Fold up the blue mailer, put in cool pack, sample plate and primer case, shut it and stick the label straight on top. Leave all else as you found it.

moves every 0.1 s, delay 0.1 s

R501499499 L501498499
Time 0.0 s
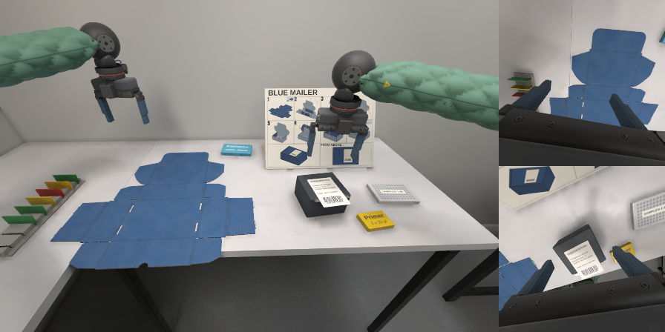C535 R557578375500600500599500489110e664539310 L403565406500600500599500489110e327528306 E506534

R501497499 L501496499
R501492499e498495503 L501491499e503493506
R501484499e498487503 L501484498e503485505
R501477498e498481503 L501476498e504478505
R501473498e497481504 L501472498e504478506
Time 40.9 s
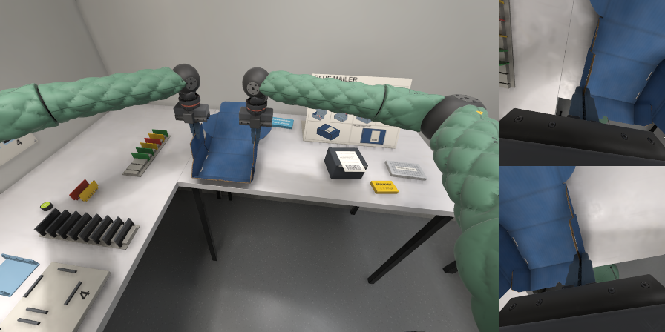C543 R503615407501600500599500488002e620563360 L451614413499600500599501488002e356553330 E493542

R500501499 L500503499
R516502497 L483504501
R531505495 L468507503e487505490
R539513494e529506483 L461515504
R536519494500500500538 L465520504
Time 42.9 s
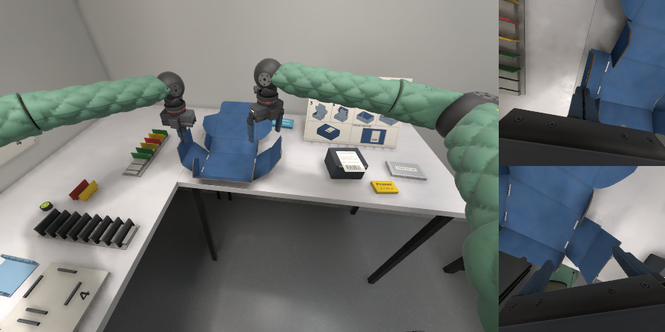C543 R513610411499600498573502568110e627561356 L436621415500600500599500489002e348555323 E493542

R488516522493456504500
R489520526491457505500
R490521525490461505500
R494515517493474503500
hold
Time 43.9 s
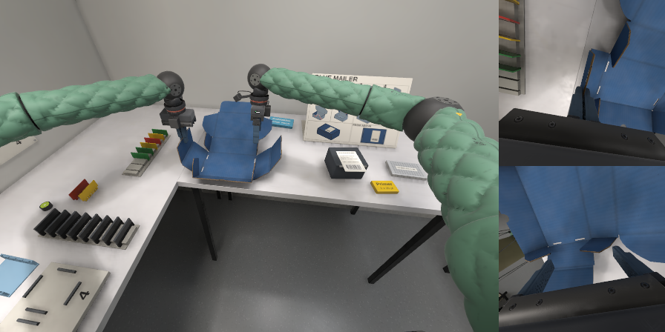C543 R507619423497598483512518598110e615566362 L436620414500600500599500489002e348555323 E493542

R503509500
R506516500500499500500e494508502
R505515497498499500500
R501507493496500500500
R499502490498500500500
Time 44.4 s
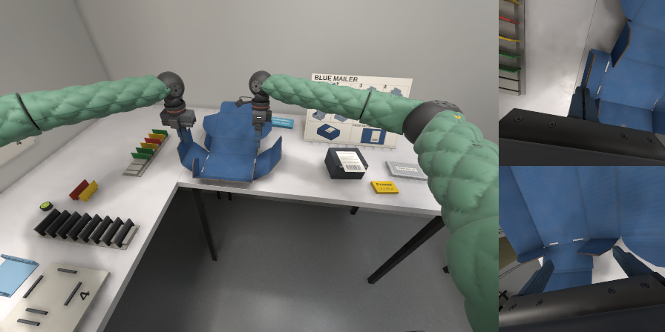C543 R508626421498598480511521597110e615568362 L436621414500600500599500489002e348555323 E493542

R499498490501500500500
R498497485504500500500
R495497480504500500500
R494497476503500499500
R494499475 L501498499
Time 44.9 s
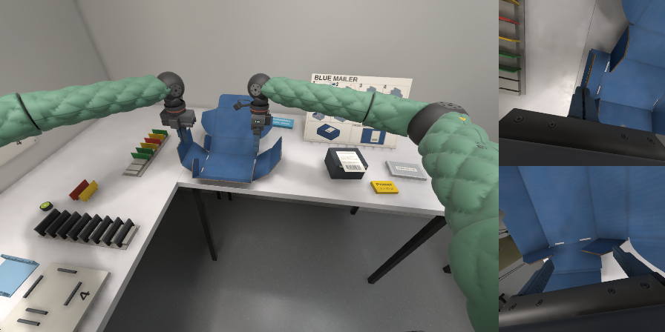C543 R507624415498599485511515598110e618568360 L436621414500600500599500488002e348555323 E493542

R494501475 L503496499
R494503476497500501500e497504501 L507493499
R494505479496500501500e496507501 L509492499
R495506481495499501500e494508502 L510492499
R496507485 L508494499
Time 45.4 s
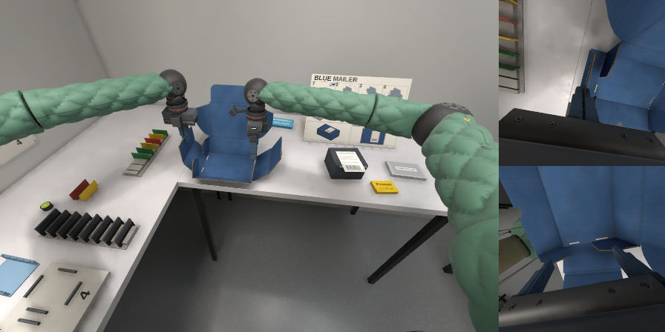C543 R504625404498599484511516598109e620569360 L439618414500600500599500488002e349554325 E493542

R497507487496500500500 L506496499
R498507490496500500500 L501499500
R499506493 L496502500
R499505496 L490507500
L488509500500500500538
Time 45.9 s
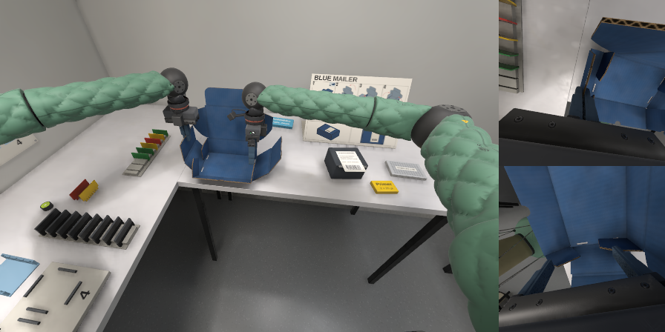C543 R503626400498598482511519598109e620570360 L438618415500600500599500488002e349554325 E493542

L491507500
hold
hold
hold
hold
